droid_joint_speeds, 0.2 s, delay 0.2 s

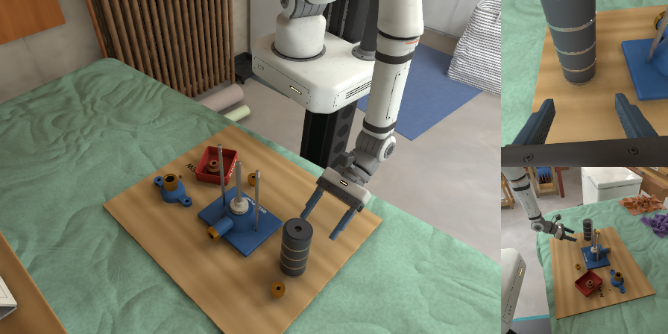R joints -70 57 116 67 -52 -7, 387 438 854, 81 11 -58, 14 -99 0, 71. Torso joints 591. Camera 814 734 1538, -43 -56 -71, -79 61 0

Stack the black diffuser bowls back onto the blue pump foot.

[0.00, 0.01, -0.02, 0.00, 0.00, -0.01, 0.36, 0.000]
